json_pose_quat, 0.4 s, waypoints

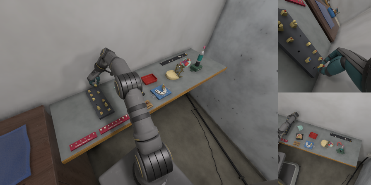R 616 -35 63, 20 -1 -98, 14 99 2, 4, tips 13 28 105, 13 51 106, 5 38 54. Base. Head -39 48. Camera 2 108 608, 52 -43 -74, -63 -78 0
{"arm": {"position": [0.616, -0.035, 0.063], "rotation": [0.103, 0.071, 0.992, 0.001], "gripper": 0.004, "thumb": [0.013, 0.028, 0.105], "index": [0.013, 0.051, 0.106], "middle": [0.005, 0.038, 0.054]}, "base": [0.000, 0.000, 0.000], "head": [-0.682, 0.830]}

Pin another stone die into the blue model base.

{"arm": {"position": [0.550, -0.081, 0.152], "rotation": [0.099, 0.361, 0.927, -0.031], "gripper": 0.000, "thumb": [0.014, 0.035, 0.103], "index": [0.014, 0.044, 0.104], "middle": [0.005, 0.037, 0.057]}}
